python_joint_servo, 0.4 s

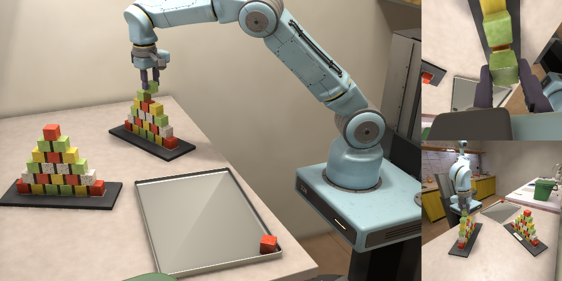R joints 19 39 -24 67 -12 92 -5, 569 -318 1071, 0 0 -100, -90 -44 0, 30. Torso joints 490. Base. Camera 865 959 1543, -32 -83 -45, -93 36 0
arm.servo_j([0.337, 0.675, -0.422, 1.163, -0.216, 1.614, -0.095])
arm.gripper.move(0.030)
torso.move(0.490)
base.move(0.000, 0.000, 0.000)

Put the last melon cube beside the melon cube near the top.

arm.servo_j([0.324, 0.689, -0.431, 1.222, -0.166, 1.527, -0.074])
